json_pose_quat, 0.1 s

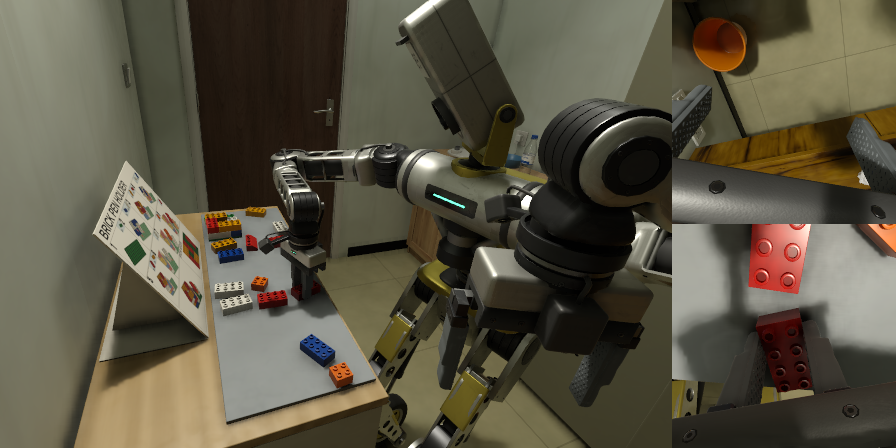R 313 -204 827, 0 0 -100, 8 -100 0, 30. L 400 300 1075, 0 0 -100, -75 66 0, 110. Base. Camera 677 380 1331, -55 -71 -43, -81 59 6
{"right": {"position": [0.313, -0.204, 0.827], "rotation": [0.002, -0.999, -0.040, -0.001], "gripper": 0.030}, "left": {"position": [0.400, 0.300, 1.075], "rotation": [0.002, 0.410, -0.912, -0.001], "gripper": 0.110}, "base": [0.000, 0.000, 0.000]}

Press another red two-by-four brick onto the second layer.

{"right": {"position": [0.313, -0.205, 0.831], "rotation": [0.002, -0.999, -0.051, -0.001], "gripper": 0.000}, "left": {"position": [0.399, 0.300, 1.075]}}
